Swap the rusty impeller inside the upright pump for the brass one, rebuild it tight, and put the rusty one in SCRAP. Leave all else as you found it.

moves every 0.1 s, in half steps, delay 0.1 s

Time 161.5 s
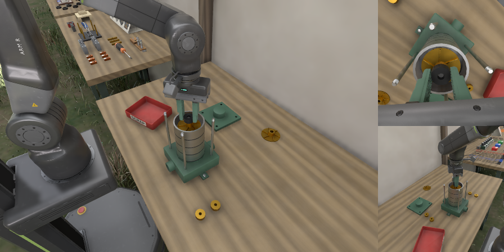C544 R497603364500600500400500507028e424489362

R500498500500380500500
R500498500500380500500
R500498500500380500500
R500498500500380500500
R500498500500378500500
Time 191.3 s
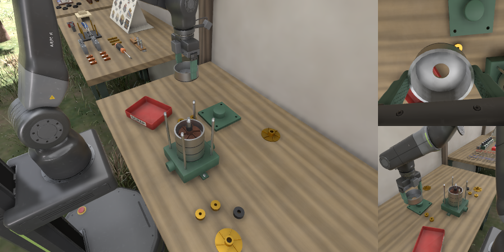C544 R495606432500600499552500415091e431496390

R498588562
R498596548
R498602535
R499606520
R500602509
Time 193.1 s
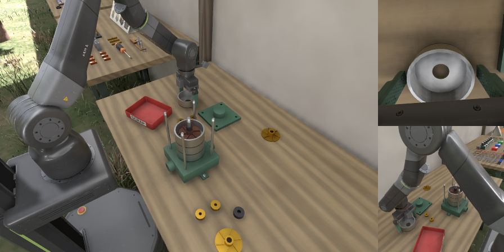C544 R494648445500600500552500415109e446517413

hold
hold
R499478497
R499452497501500498493
R500422496
R498402490500500500485
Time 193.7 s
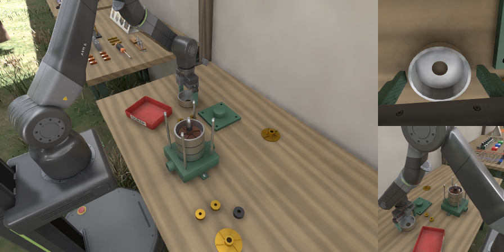C544 R494641445500600500552500415109e443511409

R499392479
R500394469500500500491
R501400453
R501406440499500502492
R501416427
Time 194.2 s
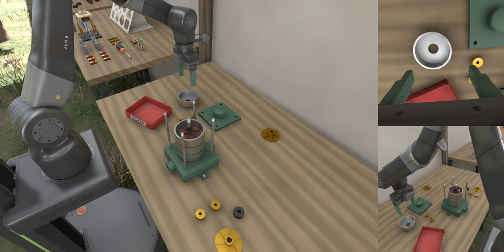C544 R495616438501600500552500415086e434500396

R502426416500500500492
R502438407
R501450400500500500492
R502460395
R501468393498500499492
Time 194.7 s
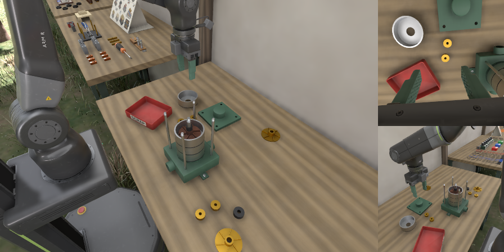C544 R495598415500600501552501415062e425491378

R502476391
R502482389497500501492
R502488389
R503494392500500500494
R503502401
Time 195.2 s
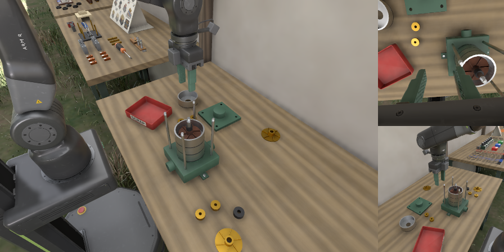C544 R496592383500600500553500415040e418487364

R501510413
R501530431
R501550449
R500564473
R500566491498500499497
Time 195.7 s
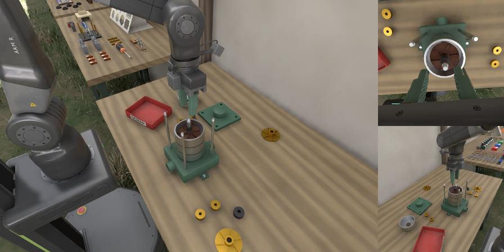C544 R497600364500600501552501415040e422488361

R500564500498500499497
R499554502
R497532501
R497510501500500500460
hold
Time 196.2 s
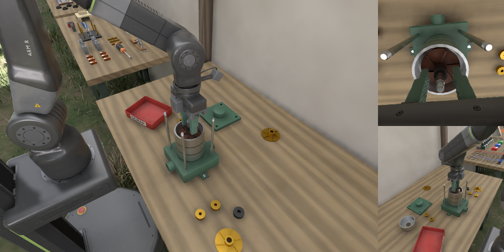C544 R497613363500600500553500415026e430490363

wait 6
R499500502
hold
hold
hold
R497476501
R497452501
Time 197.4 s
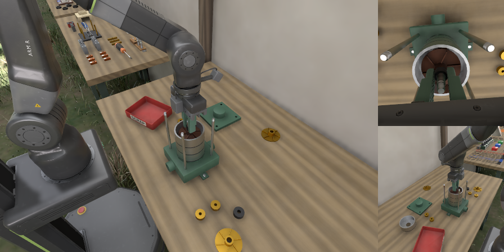C544 R497611364500600500553500415018e429490363

R497442501
R501442498
R511442488
R522444475
R536462460
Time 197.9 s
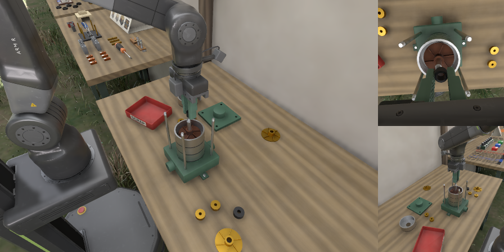C544 R499597362500600500553500415018e422488361

R550480447
R559496436
R563502429
R567510426
R568516424
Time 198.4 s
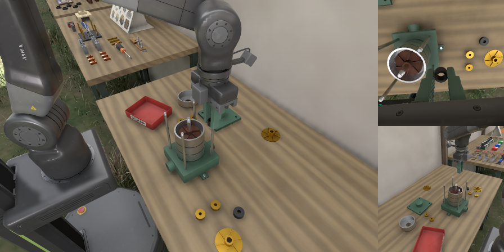C544 R516594344500600500553501415018e435492357

R568522424
R565530425
R562540431
R559550436
R553562439
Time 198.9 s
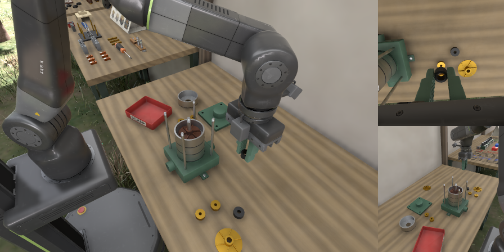C544 R534604324499600500553501415018e456502349

R548572446
R538582456
R531588466
R523594473
R516598481
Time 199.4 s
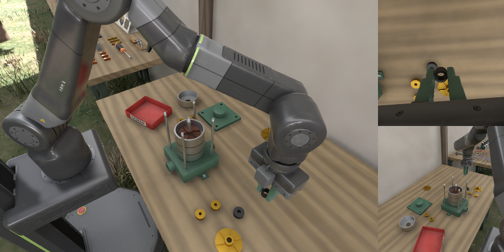C544 R544624314499600500553500415018e470514343

R508598488
R503592495
R499572497
R498550499
R497528501
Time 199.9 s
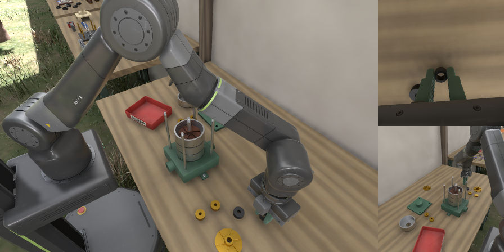C544 R546649311500600500553500415018e483529339

R497514501500500500519
hold
R497502501
hold
hold
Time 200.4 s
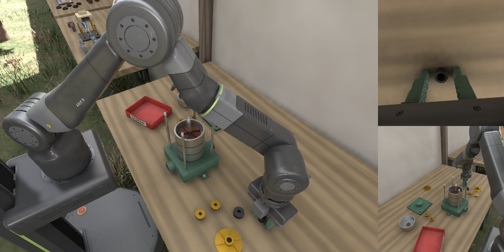C544 R546651311500600500553500415037e483530339

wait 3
R499476502
R499452502
R496424503
R494406504
R488396510
